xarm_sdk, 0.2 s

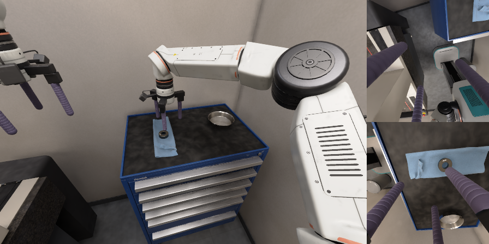R 669 -79 149, 0 0 -100, 77 64 0, 100. L 544 266 307, 0 0 -100, 0 -100 0, 116. Camera 141 -20 517, 79 -19 -58, -24 -97 0
right.set_servo_cartesian([668.9, -79.0, 148.6, -179.7, 0.0, 130.0])
right.set_gripper_position(735)
left.set_servo_cartesian([543.5, 265.8, 307.3, 180.0, 0.0, 0.0])
left.set_gripper_position(850)

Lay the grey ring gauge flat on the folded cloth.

finish()
